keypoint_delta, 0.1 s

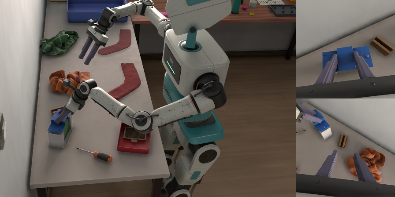R -246 1125 1633, -45 84 -31, -56 0 83, 50. L -332 1271 1350, -56 82 9, 15 0 99, 48. Base. Camera 1403, 5 64 77, 100 -7 0

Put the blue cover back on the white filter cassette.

L501502499499500494501500508 B500500500
